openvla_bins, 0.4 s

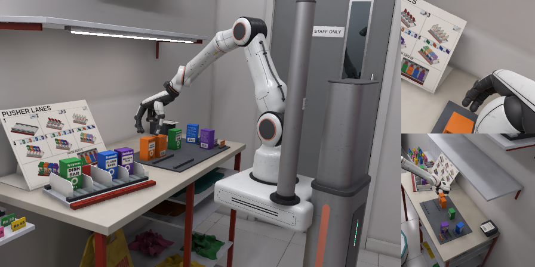R -234 -16 1697, -15 99 2, -88 -15 45, 63, tips 21 24 177, 34 109 178, 9 109 178, -14 57 93, -31 56 84. Base. Camera 513, 5 -97 -22

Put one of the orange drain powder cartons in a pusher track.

127 134 128 128 128 128 118 128 128 128 128 128 128 128 128 128 128 128 128 128 128 128 128 128 128
